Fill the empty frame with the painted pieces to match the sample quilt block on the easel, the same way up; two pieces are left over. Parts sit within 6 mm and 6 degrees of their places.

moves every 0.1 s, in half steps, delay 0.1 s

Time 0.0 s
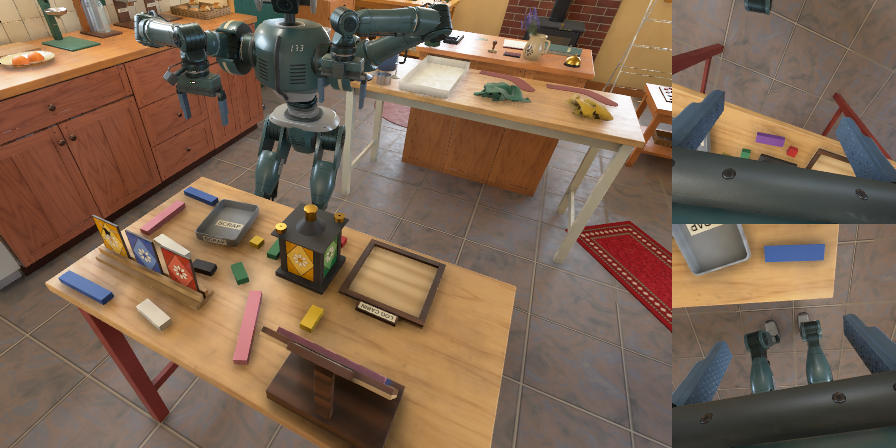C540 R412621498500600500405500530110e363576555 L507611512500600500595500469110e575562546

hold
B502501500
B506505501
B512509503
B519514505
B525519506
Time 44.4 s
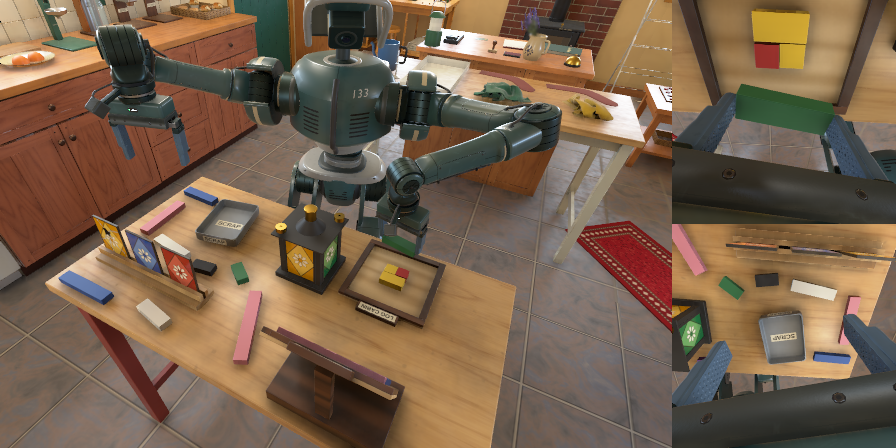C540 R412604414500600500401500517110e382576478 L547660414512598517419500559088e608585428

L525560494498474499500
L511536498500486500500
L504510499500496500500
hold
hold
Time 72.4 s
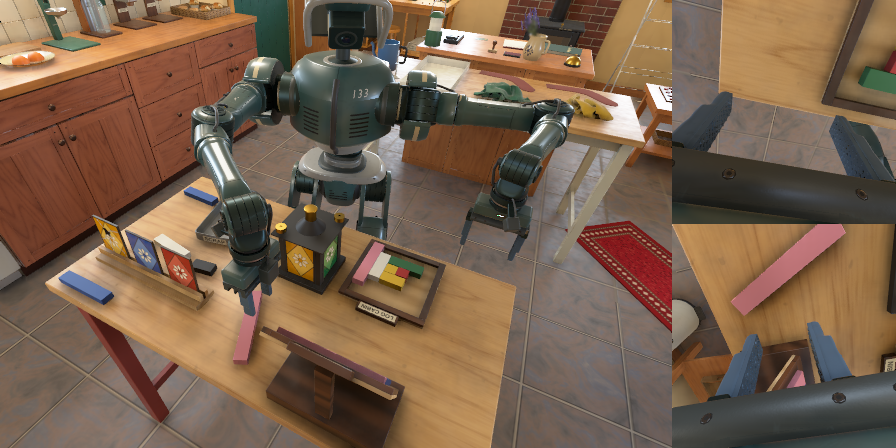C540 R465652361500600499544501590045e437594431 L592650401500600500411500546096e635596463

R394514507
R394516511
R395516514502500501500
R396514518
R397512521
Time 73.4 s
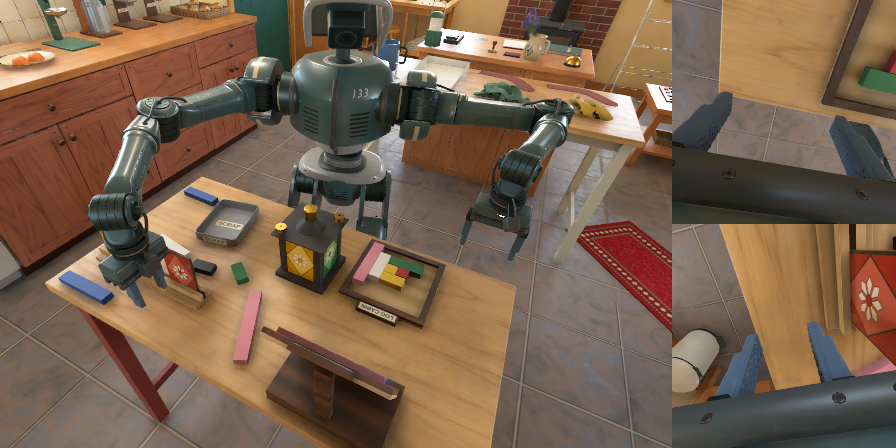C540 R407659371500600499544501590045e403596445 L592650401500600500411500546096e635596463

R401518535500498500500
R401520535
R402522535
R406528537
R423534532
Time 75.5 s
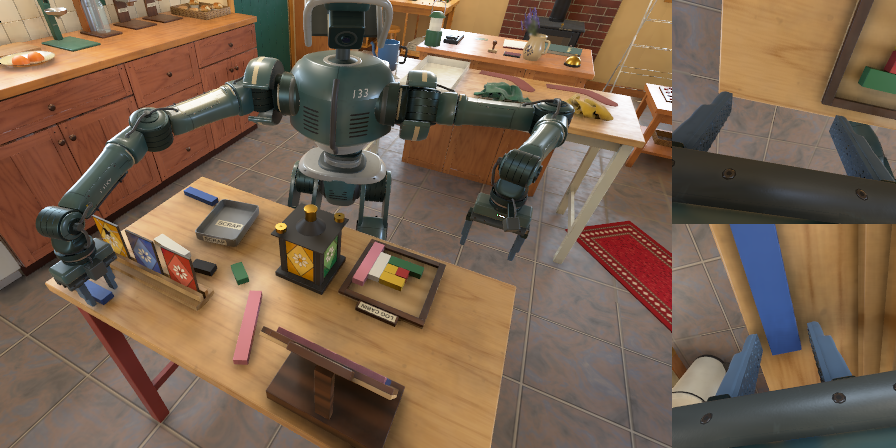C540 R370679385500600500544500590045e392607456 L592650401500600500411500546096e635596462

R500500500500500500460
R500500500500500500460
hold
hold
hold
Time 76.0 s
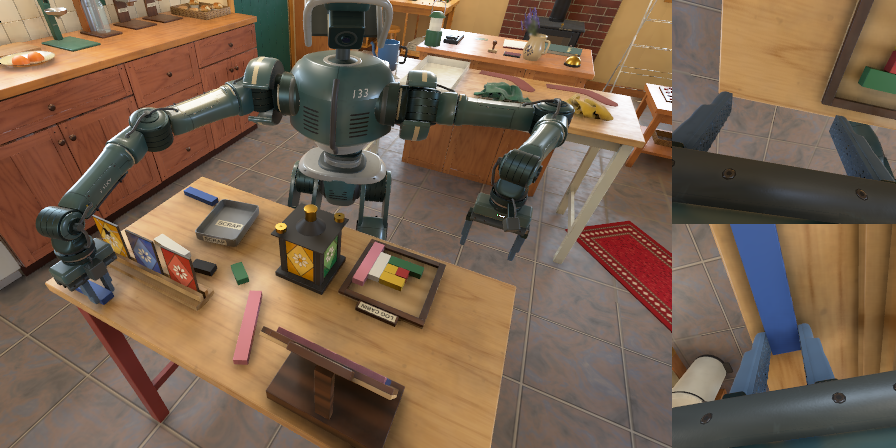C540 R370679385500600500544500590028e392607456 L592650401500600500411500546096e635596462

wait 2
R499476502
R500450506
R501424520
R505410534
R506408543
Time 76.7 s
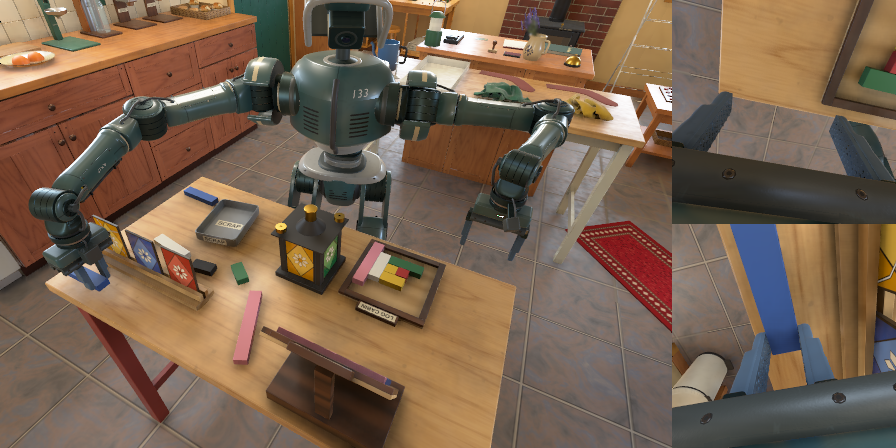C540 R371666388500600500544500590028e388602460 L592650401500600500411500546096e635596462

R507410547
R507412551e472458560
R509414558
R511422565
R512432574
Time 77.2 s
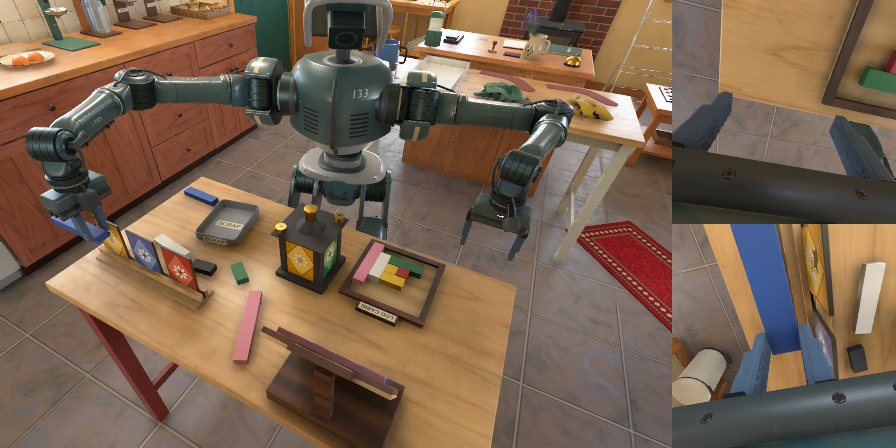C540 R373642402499600499544501590028e379591476 L592650401500600500411500546096e635596462

R513460583
R515492590
R513532583
R510566567
R507590545
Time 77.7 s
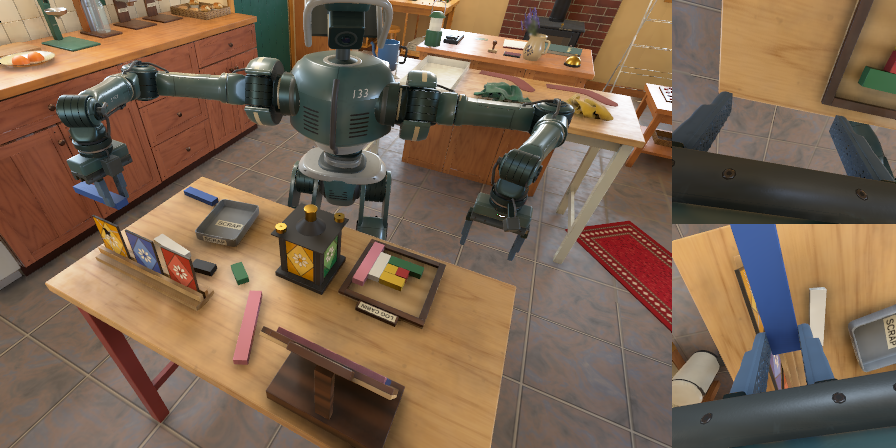C540 R376639424499600500544501590028e373594497 L592650401500600500411500546096e635596462

R505596527500500500500
R504586514
R500570506
R500538500
R500512500
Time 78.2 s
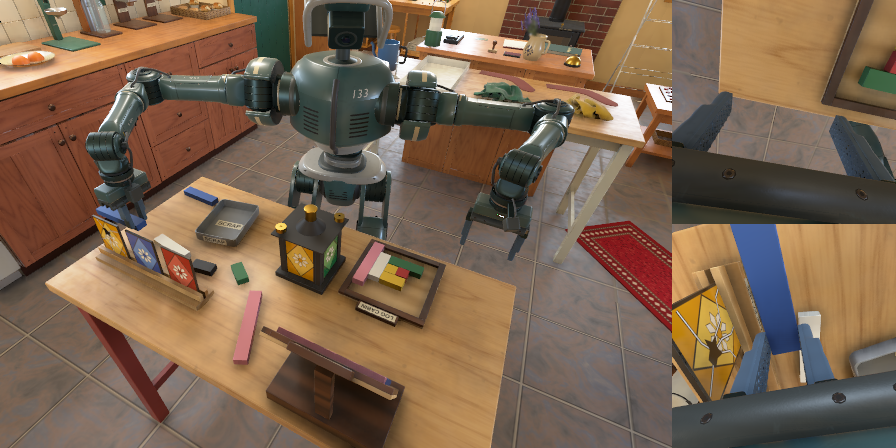C540 R377662430500600500544500590028e372600505 L592650401500600500411500546096e635596462

hold
hold
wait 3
B499504498
B499509495
B498513492
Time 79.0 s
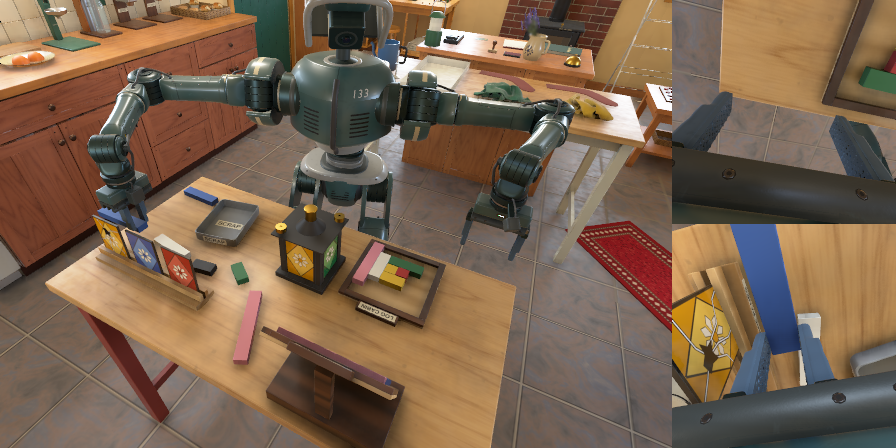C540 R378662430500600500545500589028e372600505 L593650401500600500411500546096e636596462

B498517489
B498521487
B498524485
B497528483
B496531481
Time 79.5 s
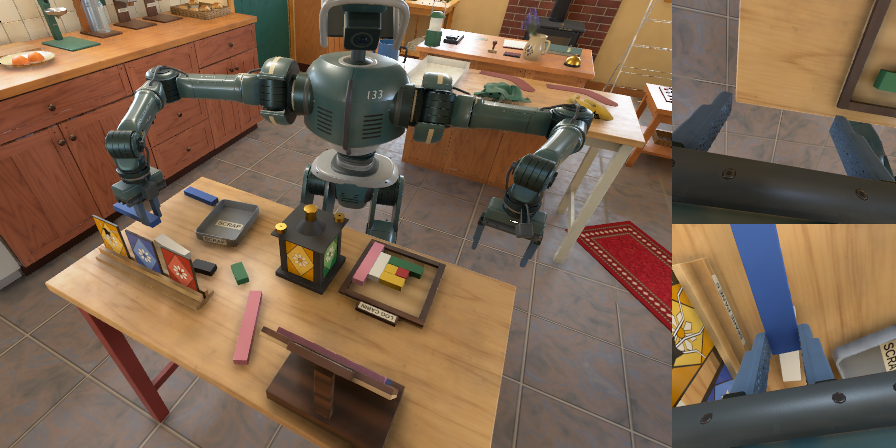C540 R385662436499600500549501587028e382600511 L599650396500600500414500550096e644596456

B496533480
B496535478
B497536477
B497537477
B496537477
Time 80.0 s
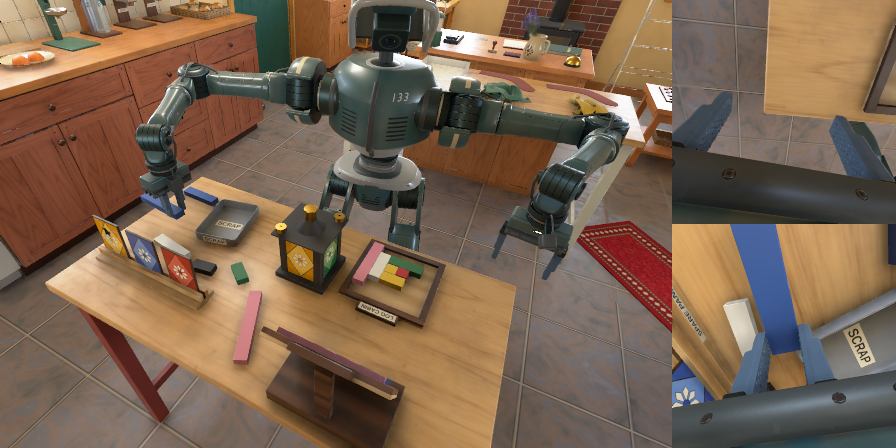C540 R399662445499600500556501583028e401600519 L608650388500600500418500557096e657596444

B496537477
B496537477
B496536478
B496534479
B497532480
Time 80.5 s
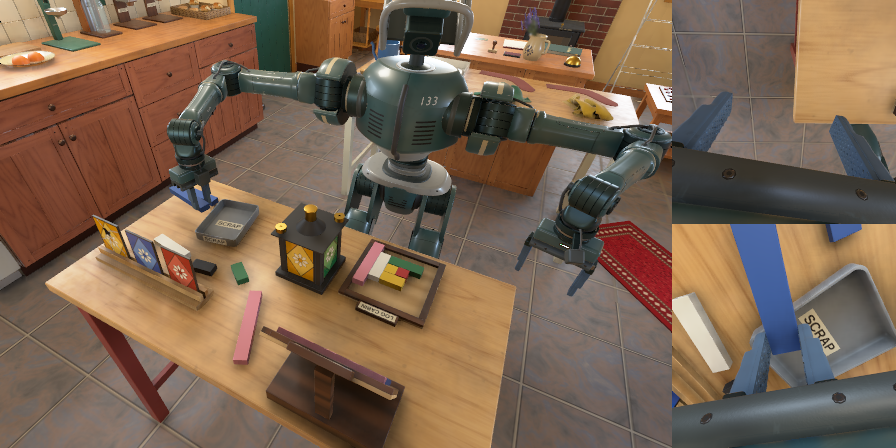C540 R414662453499600500563501578028e423600527 L617650378500600500423500564096e671596430

B497529482
B497526484
B498522486
B498519488
B498515491
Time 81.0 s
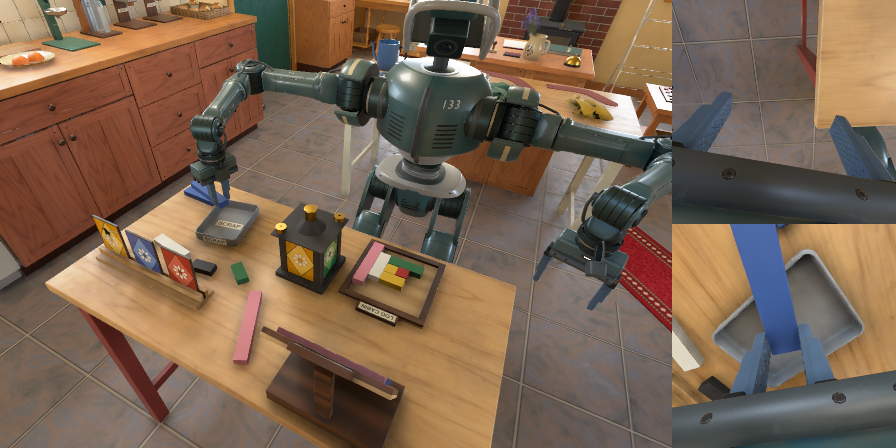C540 R425662458499600500568501574028e439600531 L623650370500600500427500569096e681596418

B499511493
B499507496
hold
hold
hold
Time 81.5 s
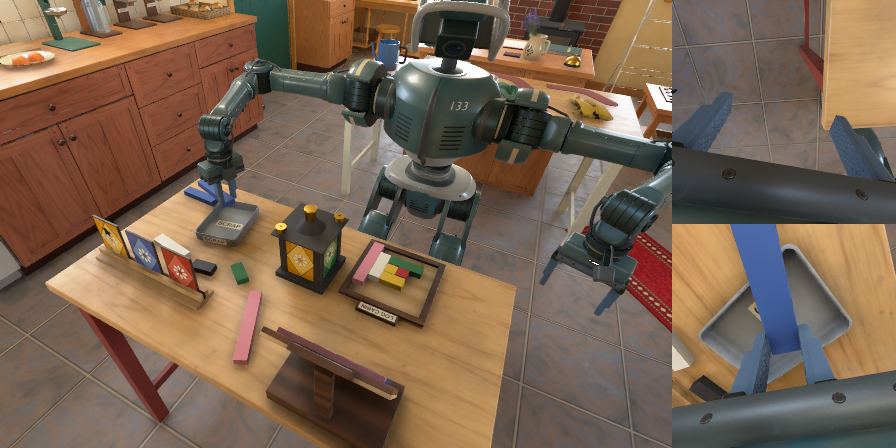C540 R428662459499600500569501573028e445600533 L625650368500600500429500570096e684596414

hold
hold
R525496507500498500500
R554492511
R579488511500496500500
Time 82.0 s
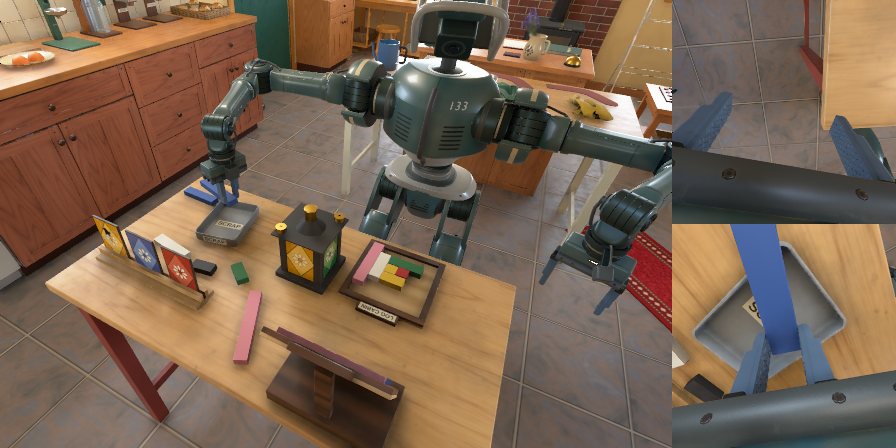C540 R432662460499600500568501573028e445600534 L625650368500600500429500570096e684596414

R597488509500494500500
R604488501503494499500
R606488495503494499500
R606488489501494498500
R604490482501494498500
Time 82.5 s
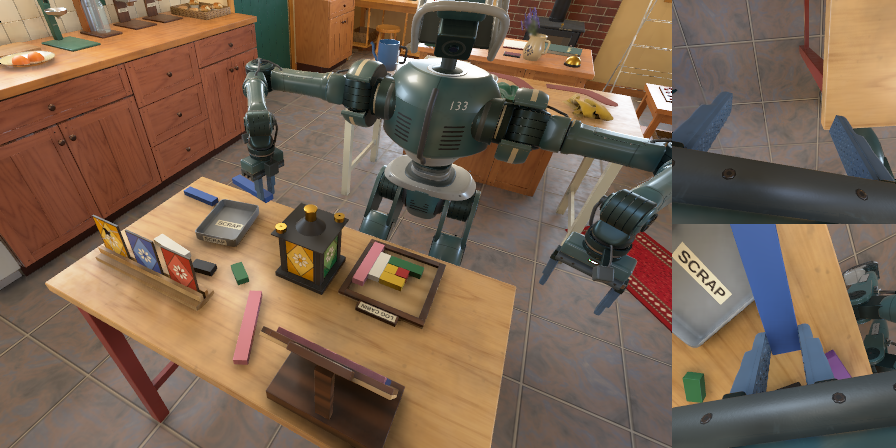C540 R459658461499600500564500576028e446600535 L625650368500600500429500570096e684596414

R604494477501494498500e487482434
R602496475500494500500e487478423
R601498472500496500500e493476406
R601500468501496498500
R599502465501494498500
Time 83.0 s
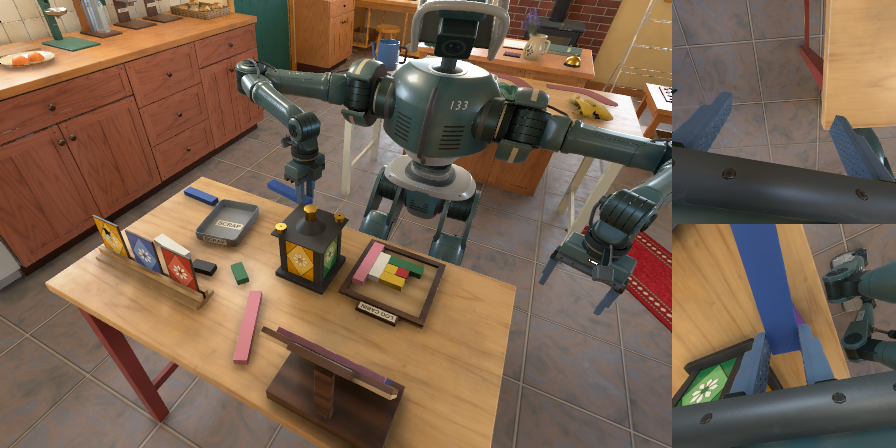C540 R487657454499600501561500580028e443595517 L625650368500600500429500570096e684596414

R600502463500494500500
R599506461500494500500
R598508456498494499500
R596510456499494497500e550492384
R595510453501494498500
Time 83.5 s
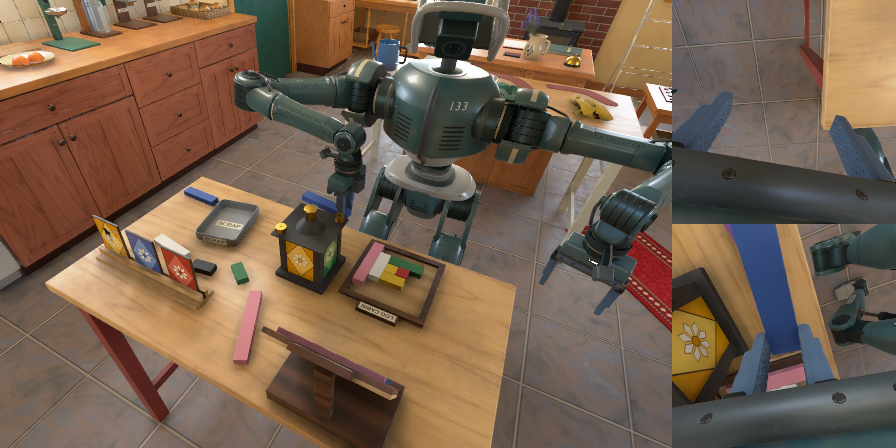C540 R514658443499600501556500583028e448592483 L625650368500600500429500570096e684597414

R595510453500494500500
R595510453498494499500
R594510451498494499500
R593512448500494500500
R593514448500494500500e588510432
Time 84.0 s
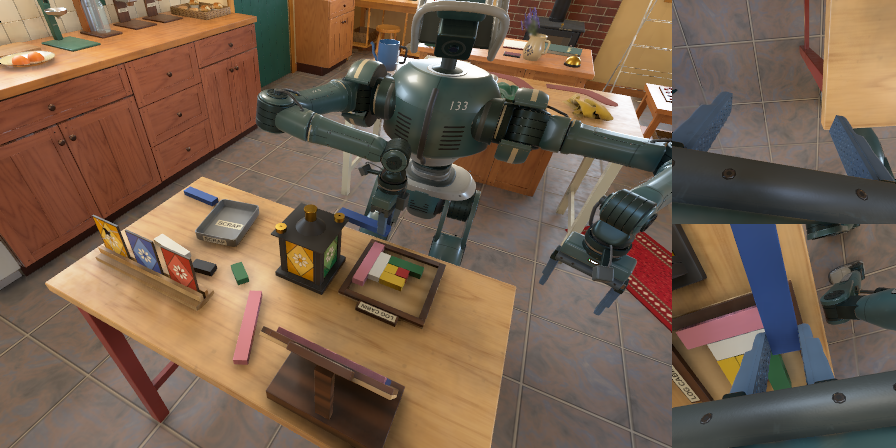C540 R540661430500600501551499586028e467593455 L625650368500600500429500570096e684596414

R591516447498494499500e591508441
R588520449498494499500
R586524448498494499500
R570528457
R552532468498496499500
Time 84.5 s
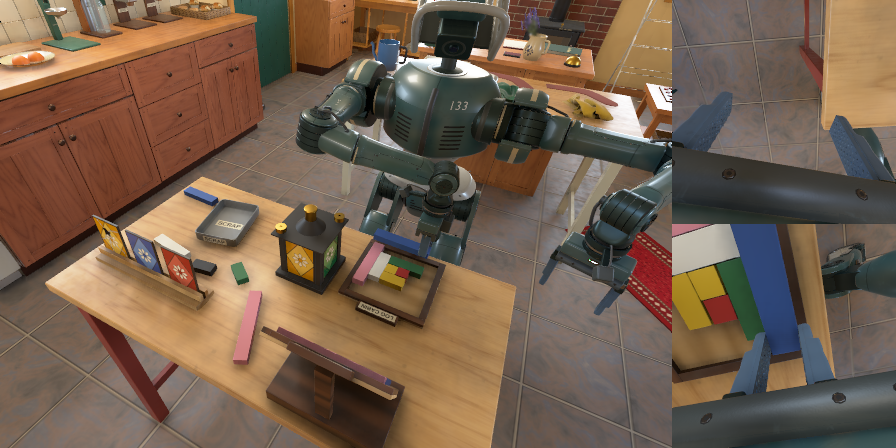C540 R565667416500600501547499588028e492597439 L625650368500600500429500570096e684596414

R526522482
R507508492
R499500497500500500500
hold
hold
R496500501
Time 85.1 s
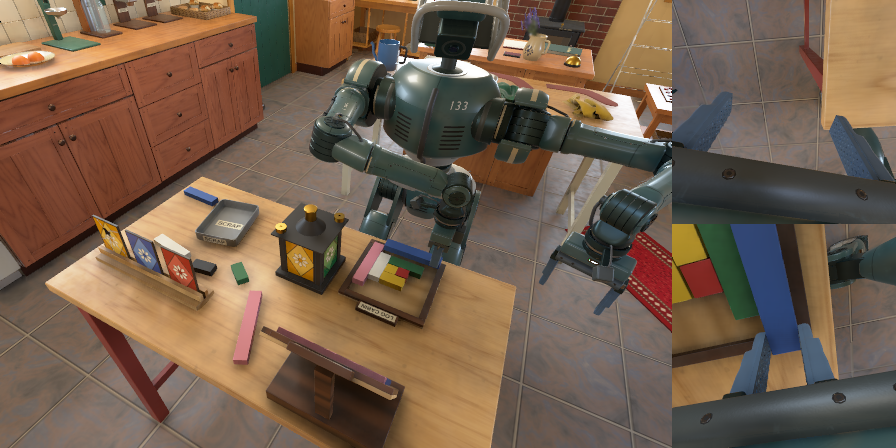C540 R570671413500600501545500589028e500600437 L625650368500600500429500570096e684596414

R495502502
R495504502
R497506501502500501500
R500508500
R502510501
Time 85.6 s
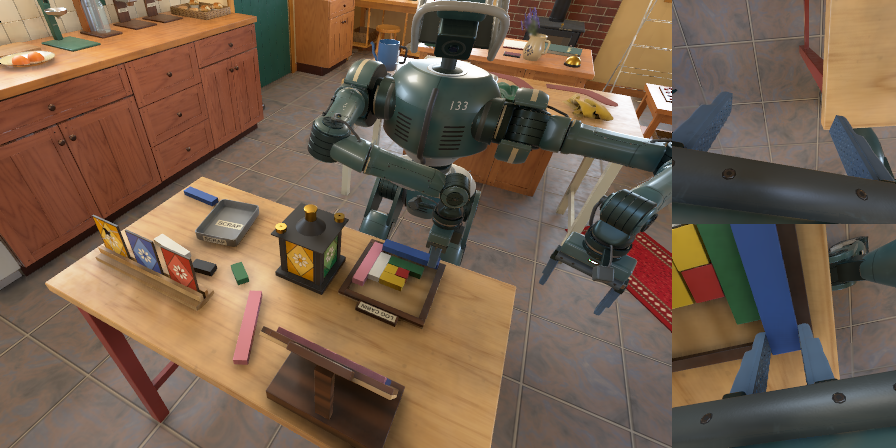C540 R569672413500600501545499589028e499601437 L625650368500600500429500570096e684596414

R498512499
R496512499
R498512499
R500510500
R500510500
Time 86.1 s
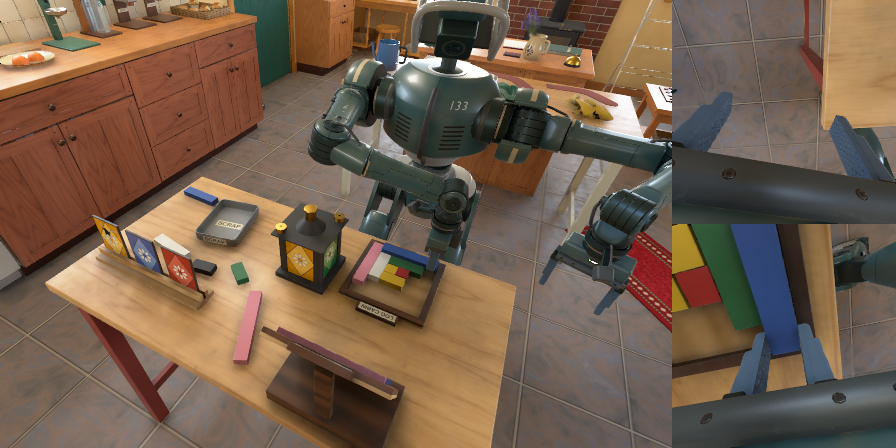C540 R569675413500600501545499589028e499603437 L625650368500600500429500570096e684596414

R500508500
R500506500
R500504500
hold
hold
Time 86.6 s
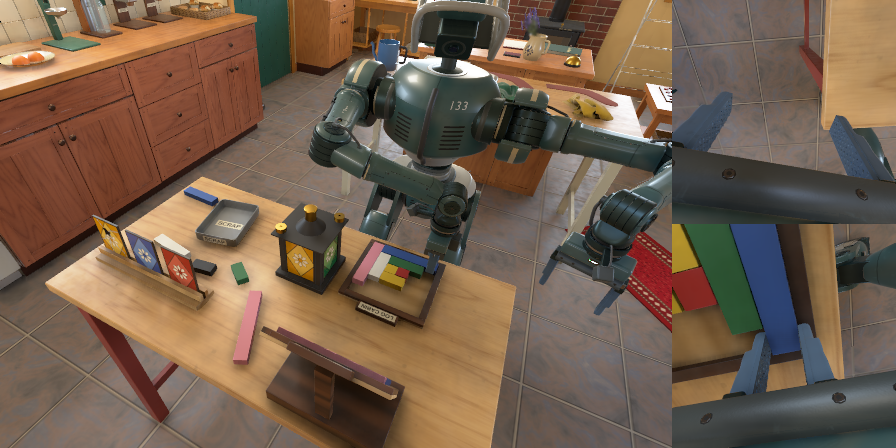C540 R569677413500600501545499589028e500604437 L625650368500600500429500570096e684596414

R500500500500500500510
R500500500500500500508
hold
hold
hold
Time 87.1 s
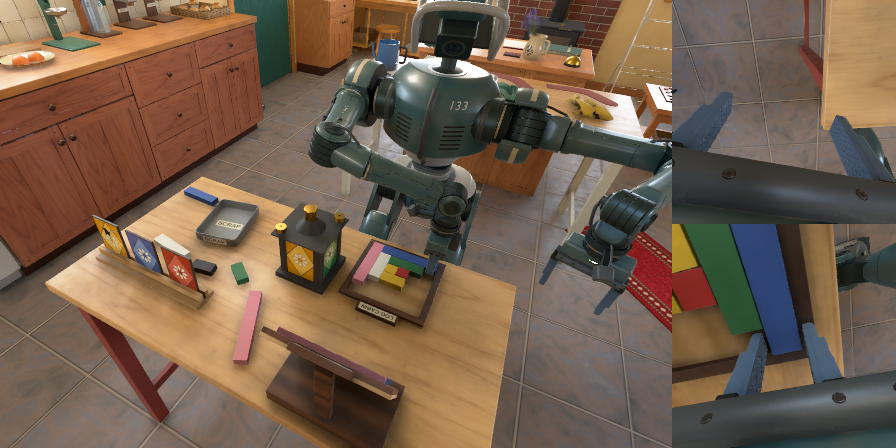C540 R569677413500600501545499589036e500604437 L625650368500600500429500570096e684596414

hold
R496476501
R489450500500500500510
R466432501500502500500
R442426503
R427426504500502500500
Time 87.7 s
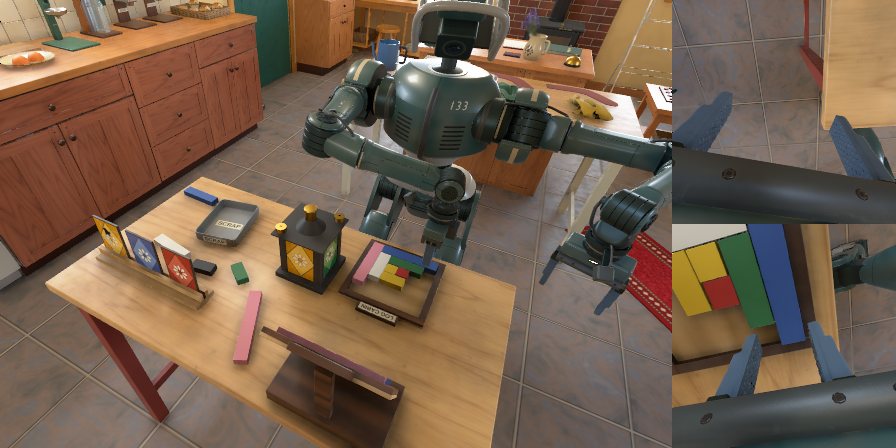C540 R563666413500600501546499589046e496599438 L625650368500600500429500570096e684596414

R422430504500502500500
R418434503500502500500
R416436502500502500500
R416438504502504501500
R416438504
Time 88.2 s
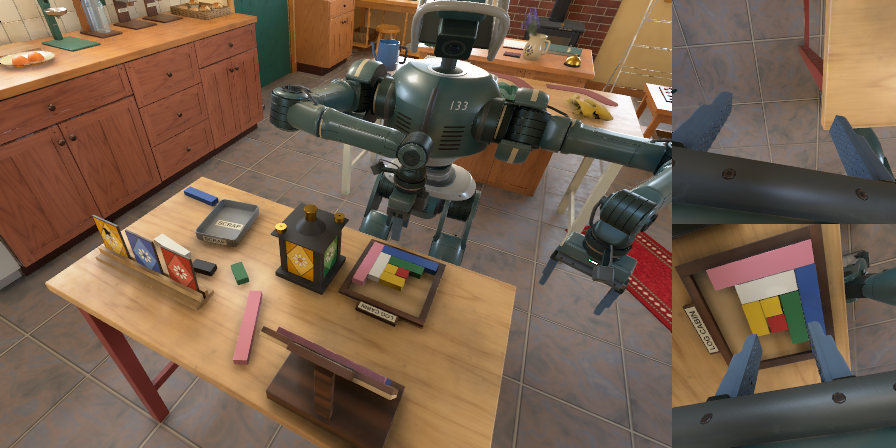C540 R541647414500600500548500588046e477588449 L625650368500600500429500570096e684596414

R416438504500502500500
R414440503
R414444503500502500500
R410446502
R408450503499502502500
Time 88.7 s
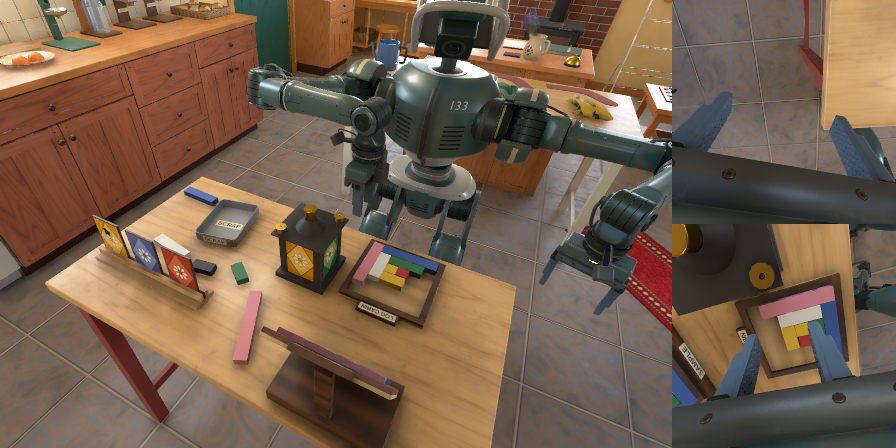C540 R518630415501600500550500587046e462583463 L625650368500600500429500570096e684596414

R405456504499504502500e468486554
R401470505e468496554
R397484504500502500500e469506551
R397504504502502501500e473512546
R399520504
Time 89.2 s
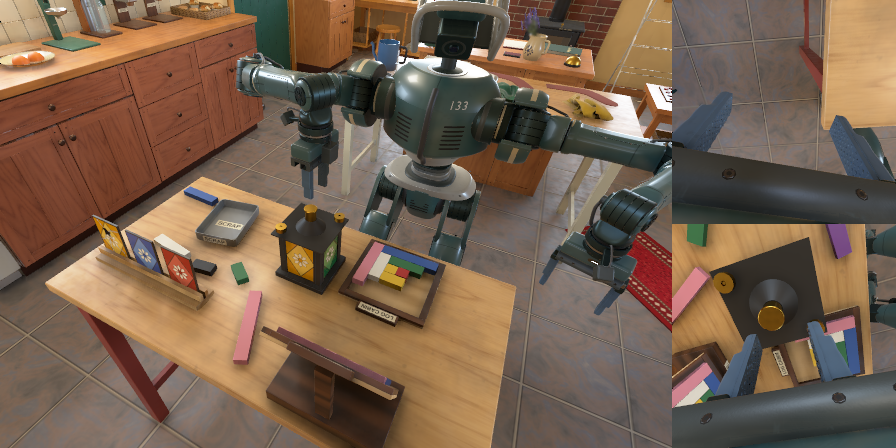C540 R490622416500600500552500586046e453581478 L625650368500600500429500570096e684596414

R401532505500502500500
R401538505500504500500
R403544504499504502500
R406546502
R407548505499502502500
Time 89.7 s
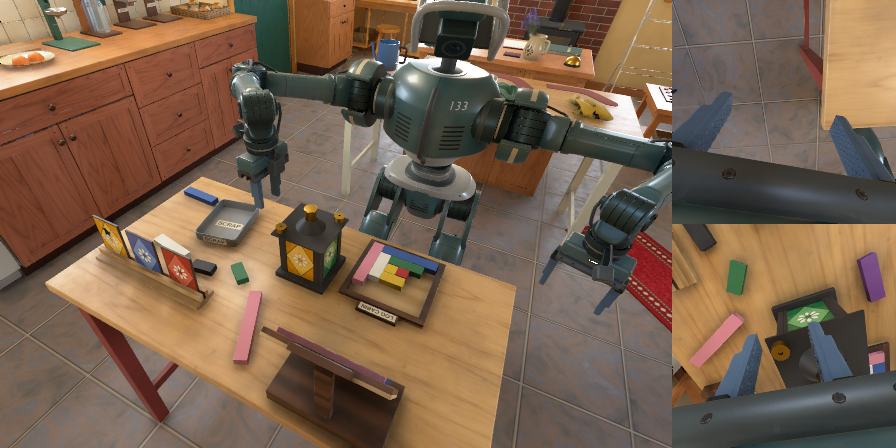C540 R463632418500600500554500584046e447588489 L625650368500600500429500570096e684596414

R407548505500502500500
R408550503498502499500
R408550503
R407550505499504502500
R408552503
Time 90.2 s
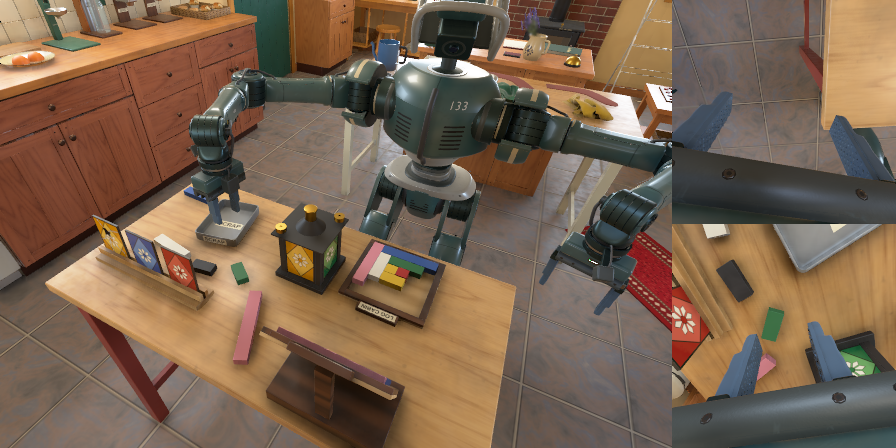C540 R437645419501600500555500583046e445595494 L625650368500600500429500570096e684596414

R409554504500502500500e503516486
R412554503500502500500e506516477
R414558503499502502500e509518469
R419562501499502502500e512526462
R436562501
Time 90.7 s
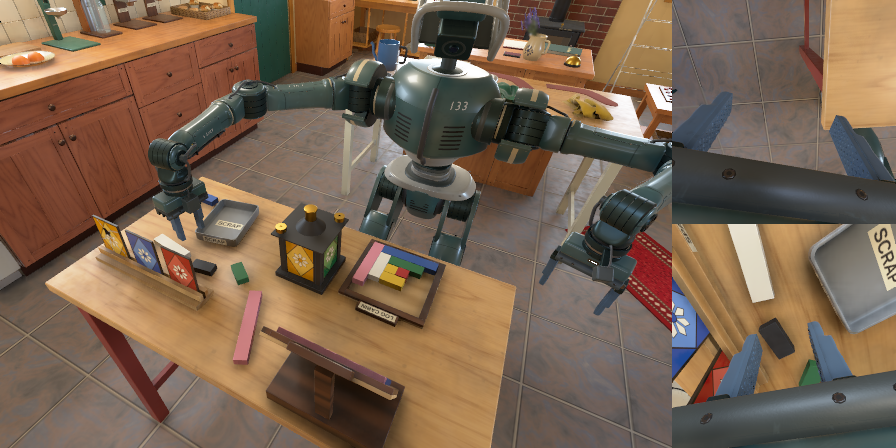C540 R413661420500600500557500582046e446600489 L625650368500600500429500570096e684597414

R458554500499502502500
R481532500
R494512498
hold
hold
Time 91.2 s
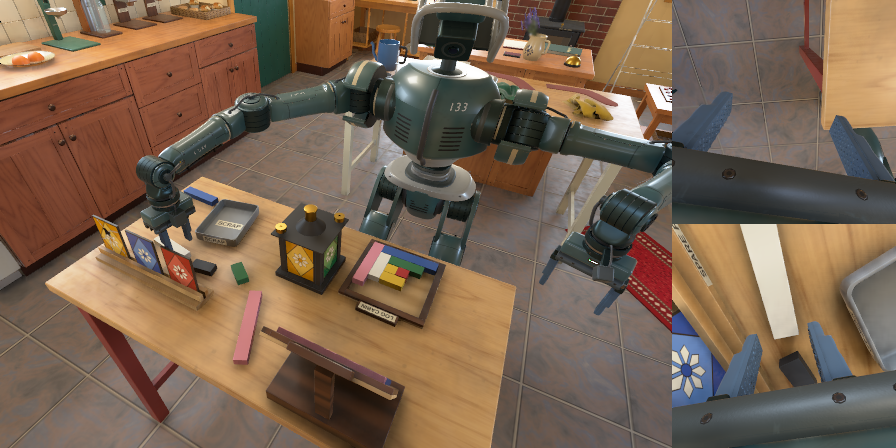C540 R405671421500600500558500581046e449606482 L625650368500600500429500570096e684597414

R501506498
R500512500
R503520499499502497500
R501524498
R501526498500500500500
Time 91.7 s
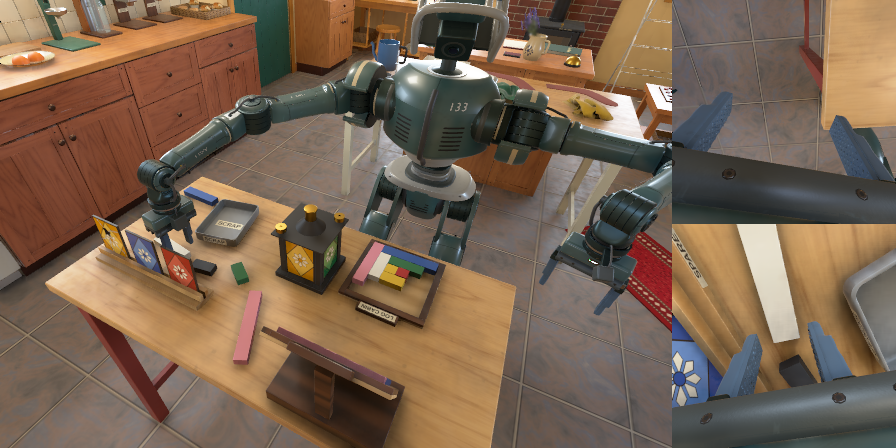C540 R405674420501600499559500581046e449607481 L625650368500600500429500570096e684597414

R500524500
R500518500
R500508500
R500504500
hold
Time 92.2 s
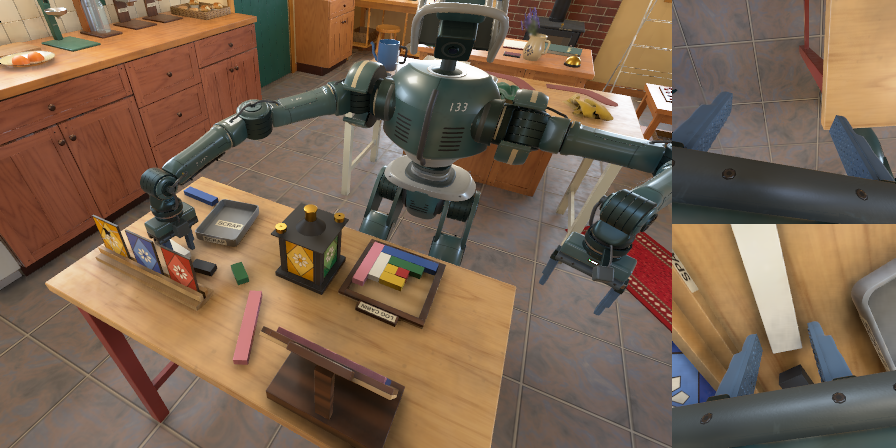C540 R405678420500600499559500581046e450610480 L625650368500600500429500570096e684597414

R500500500
R500500500500500500460
R500500500500500500460
R500500500500500500460
hold
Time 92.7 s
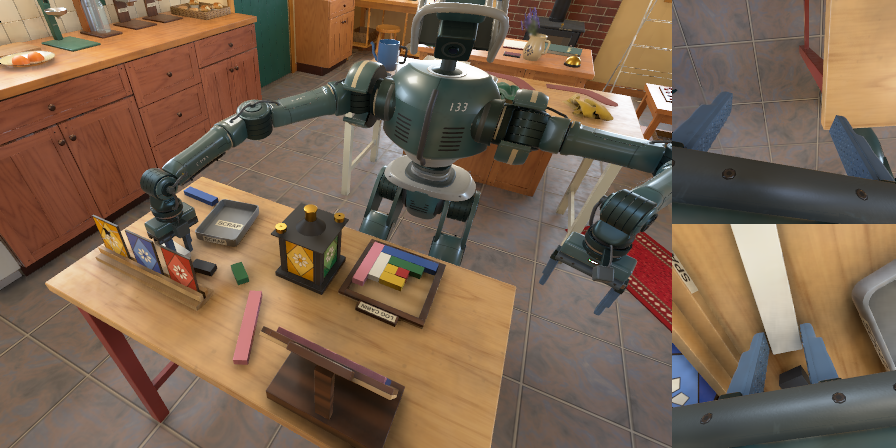C540 R405679420500600499559500581029e450610480 L625650368500600500429500570096e684597414

hold
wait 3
R502472501
R508444496
R525426483
R546420467500498500500
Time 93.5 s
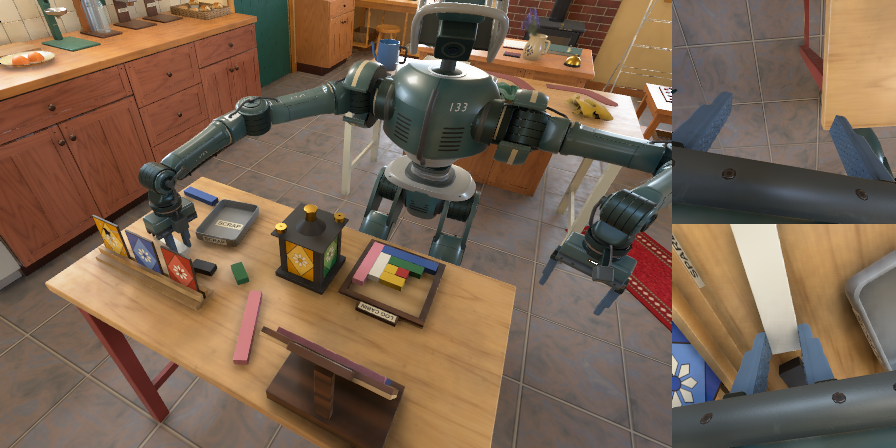C540 R406673420500600499559500581028e449607481 L625650368500600500429500570096e684597414

R563430454501496498500
R579446445
R587460442500498500500
R587466442500498500500
R588468444501498498500
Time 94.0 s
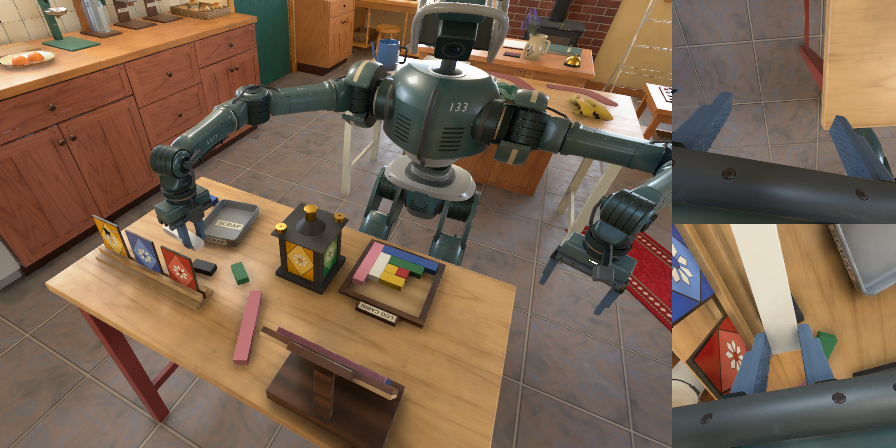C540 R424656408501600499557500582028e450599478 L625650368500600500429500570096e684597414

R590468443501496498500
R592468446
R593470448
R594470451500498500500
R593470453500496500500
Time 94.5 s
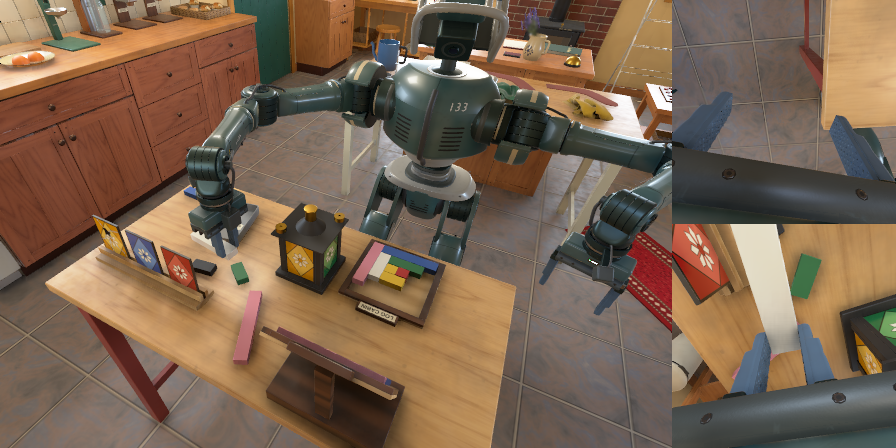C540 R448647392501600500555500583028e457595467 L625650368500600500429500570096e684597414

R596468456
R598468458498498499500
R598468463498498499500
R599466465500496500500
R598466469
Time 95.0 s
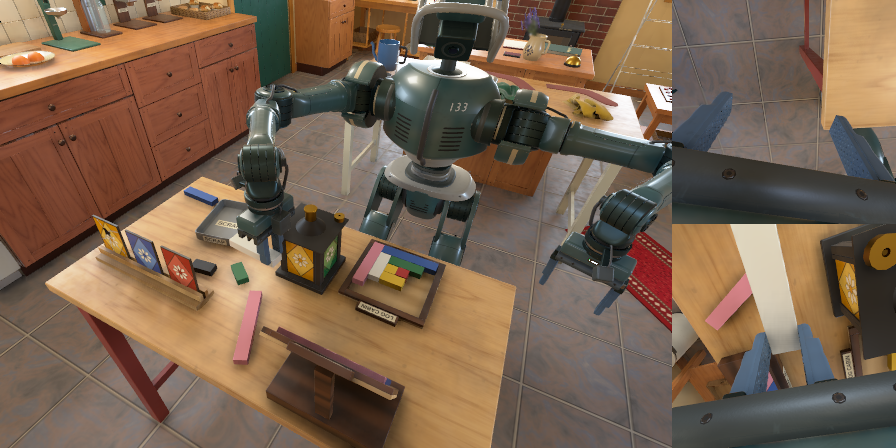C540 R475639380501600499553500585028e467591456 L625650368500600500429500570096e684597414

R600466474500498500500
R603466479498498499500
R605470486500496500500e552476472
R606482493
R608496500500498500500
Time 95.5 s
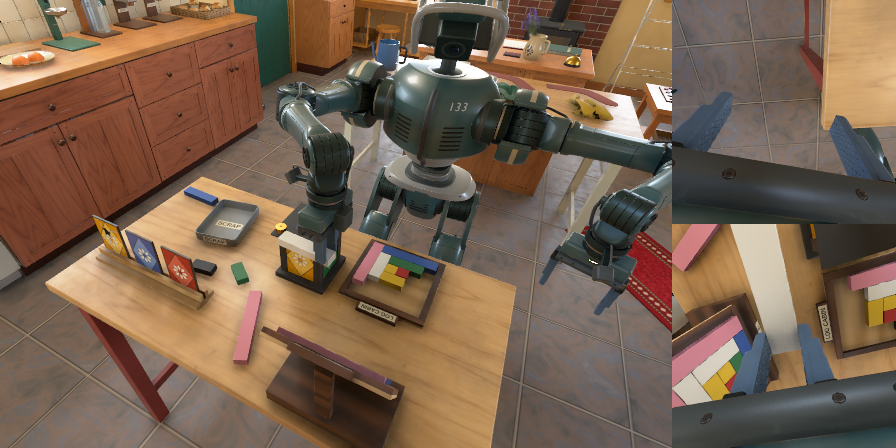C540 R503630374501600499551500586028e482585446 L625650368500600500429500570096e684597414

R605520510
R598540518501498498500
R584560521501496498500
R573574526
R564584529500498500500
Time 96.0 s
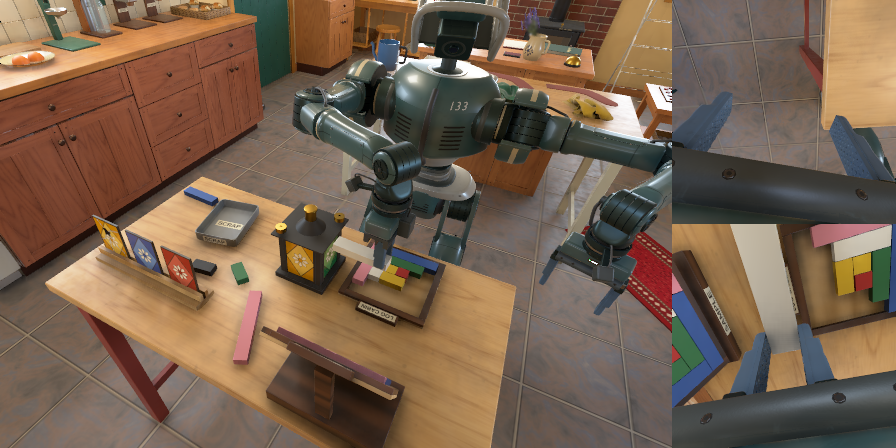C540 R530637377502600500549500587028e490588441 L625650368500600500429500570096e684597414

R558588529500498500500
R551592531500496500500
R544590531
R536584525500498500500
R523570519500498500500
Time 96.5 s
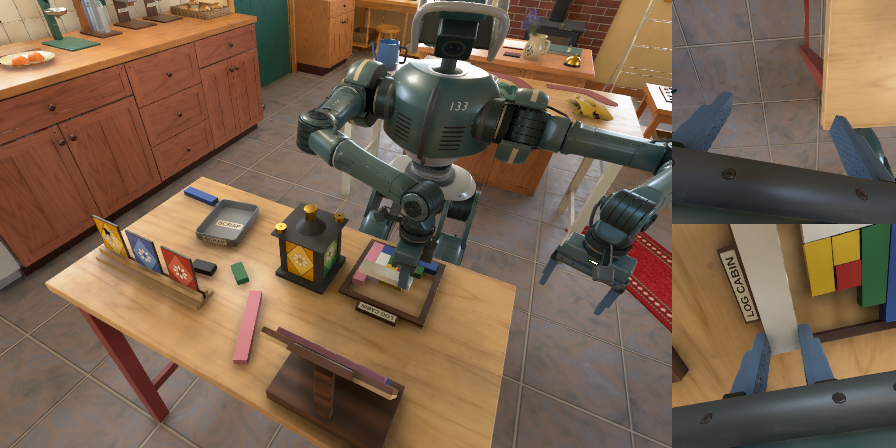C540 R546661385501600500547500589028e493599439 L625650368500600500429500570096e684597414

R509540510
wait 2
R500498500
hold
R499502502
R499506504499498502500
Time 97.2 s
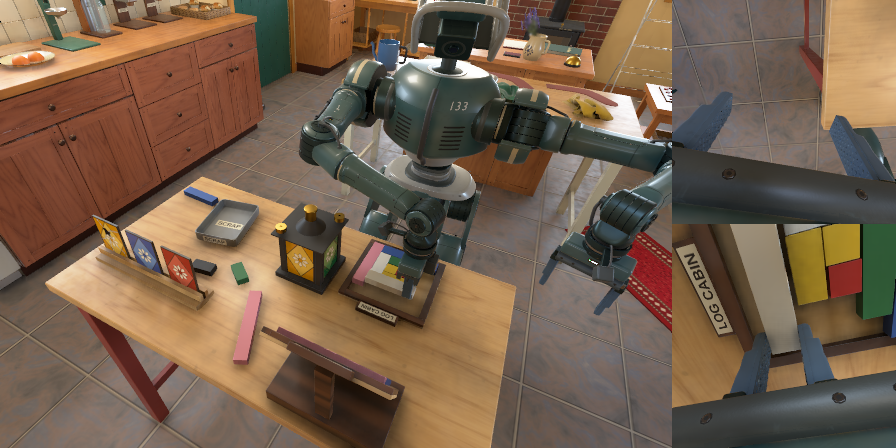C540 R549671388502600500546500589028e494604439 L625650368500600500429500570096e684597414

R499510504
R500512500
R500512500
R499512502
R499510502
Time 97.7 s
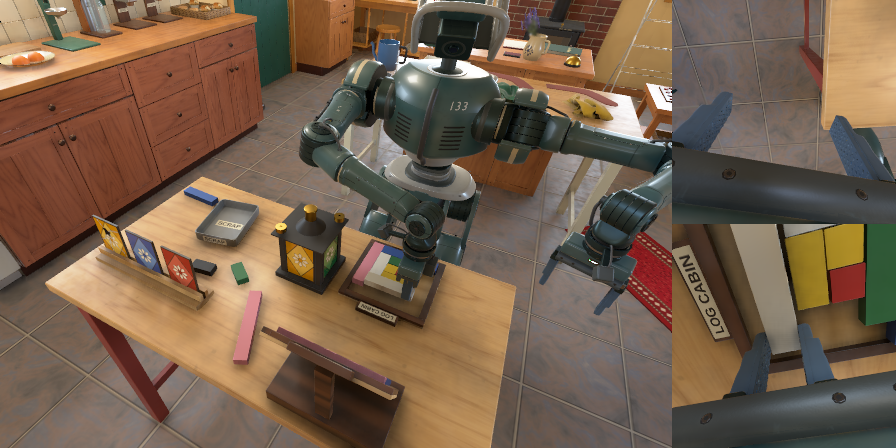C540 R549673388501600499545500589028e494605439 L625650368500600500429500570096e684597414

R500510500
R500510500
R501510503
R501506504
R499504502
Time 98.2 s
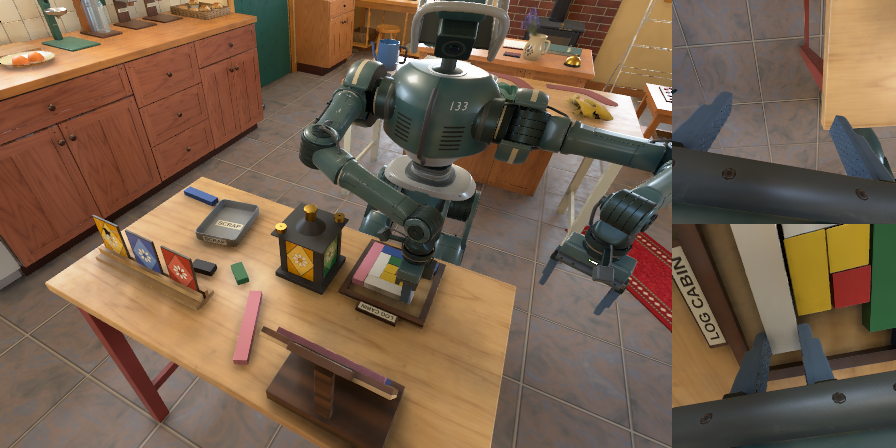C540 R549676389501600499545500589028e494607439 L625650368500600500429500570096e684597414

hold
hold
hold
R500500500500500500510
R500500500500500500508
hold
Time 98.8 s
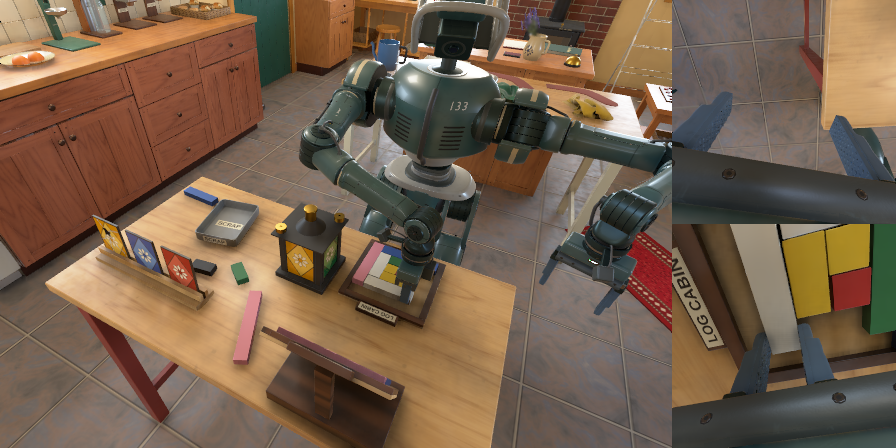C540 R549677389501600499545500589028e494607439 L625650368500600500429500570096e684597414

hold
hold
hold
R494476498500504500500
R484454492500510500510
R454446479500520500500
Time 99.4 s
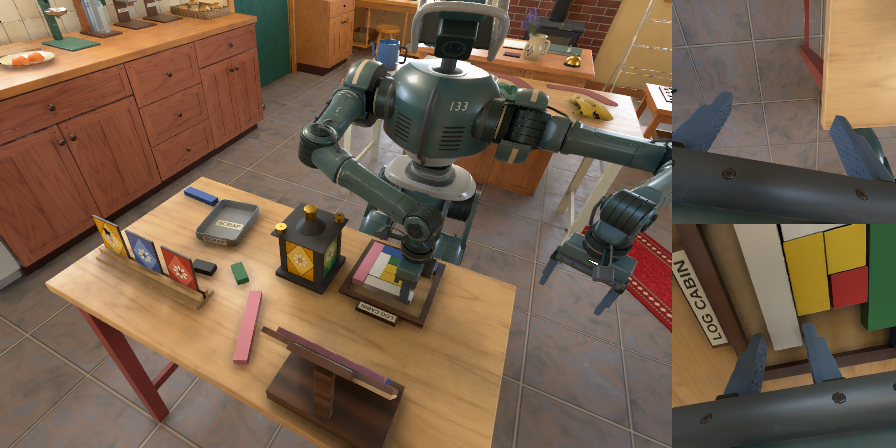C540 R548673388501600499547500588037e493606439 L625650368500600500429500570096e684597414

R426452469500528500500
R408460465502532501500
R406466466502532501500
R403470468500532500500
R401474469500534500500
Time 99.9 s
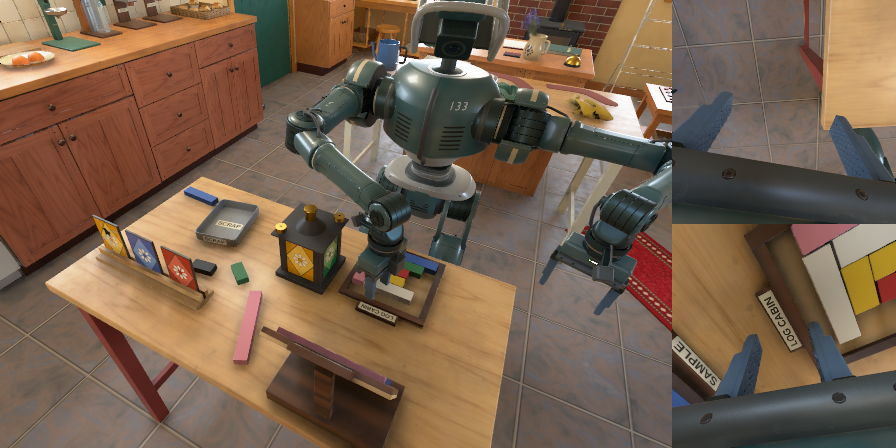C540 R526662380500600500569500573046e485600442 L625650368500600500429500570096e684597414

R399478473500534500500
R398478476499534502500
R396482482499532502500
R394488488500532500500
R396496495500532500500
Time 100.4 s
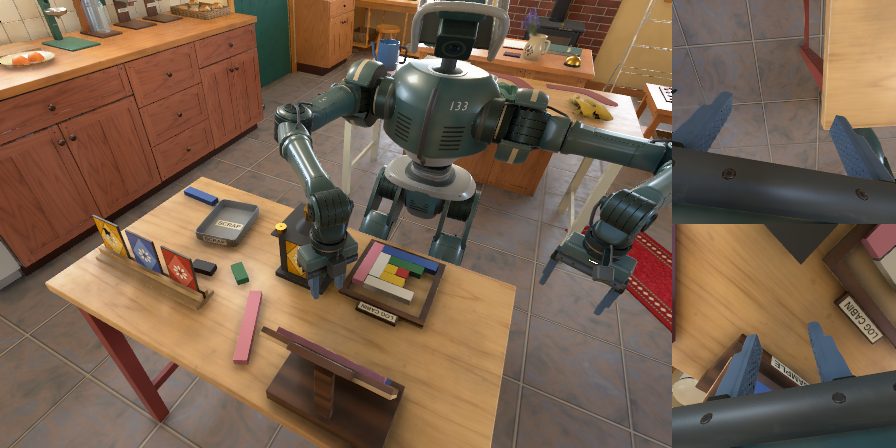C540 R498656374500600500588500547046e479598446 L625650368500600500429500570096e684597414

R396502501500532500500
R398510512499532502500
R398520523499534502500
R405534534500534500500
R419544541500532500500
